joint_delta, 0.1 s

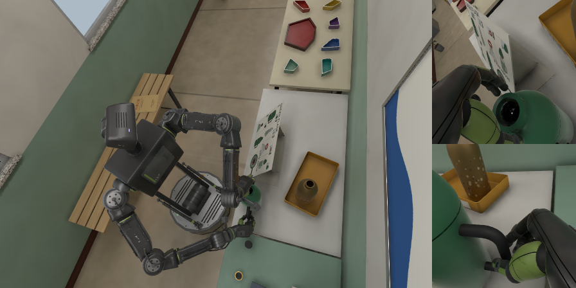R joints 60 28 -89 80 80 -18 43, 524 40 93, -21 69 -70, 96 29 -1, 2, tips 15 34 125, 16 60 126, 6 44 74, -9 40 66, -21 39 60. L joints 110 12 -119 85 100 -103 161, 485 133 259, 0 -1 -100, 10 -99 1, 69, tips 15 -5 124, 24 -89 126, 6 -88 125, -10 -40 66, -21 -39 60. Torso joints 441. Base. Camera 701 -77 1327, -40 28 -87, 83 52 -21

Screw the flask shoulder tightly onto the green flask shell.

Rt500500501i500500500m500500500r500500499l500500500 L501503499503499501499493t500496500i500504500m500505500r500500500l500500500 B500500500
